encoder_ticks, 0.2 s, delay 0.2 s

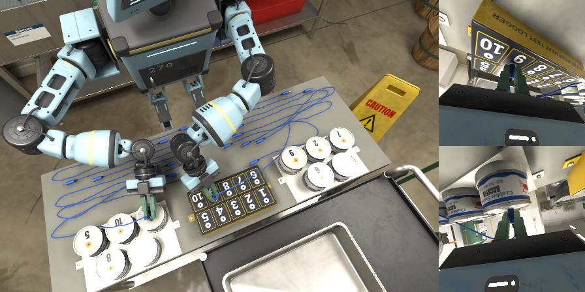R joints 114 45 -107 117 20 -82 104, 601 -250 80, 83 -25 -49, 29 96 1, 12. L joints 119 -3 -103 71 64 -81 97, 617 -42 76, 54 17 -82, -30 95 0, 12. Torso joints 428. Base. Camera 825 -92 876, -41 15 -90, 37 93 -1
3341,2565,825,3378,2271,1114,3232,12,3401,2009,876,2856,2774,1121,3148,12,428,0,0,2048

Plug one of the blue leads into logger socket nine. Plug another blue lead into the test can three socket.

3338,2562,826,3374,2266,1108,3236,27,3398,2009,875,2855,2768,1125,3152,27,429,0,0,2048
